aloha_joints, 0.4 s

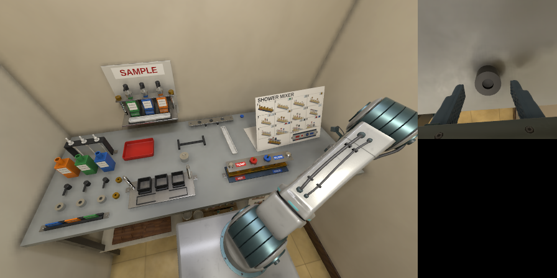R joints 69 51 7 82 -8 48 -60, 315 -545 58, 0 0 -100, 0 -100 0, 62. Torso joints 547. Base. Head -12 49. Camera 0 134 736, 65 -13 -75, -20 -98 0
[1.213, 0.887, 0.126, 1.427, -0.132, 0.835, -1.046, 0.56, 0.547, 0.000, 0.000, 0.000, -0.205, 0.850]

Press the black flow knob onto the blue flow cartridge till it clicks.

[1.208, 0.932, 0.120, 1.422, -0.136, 0.794, -1.042, 0.56, 0.547, 0.000, 0.000, 0.000, -0.206, 0.850]
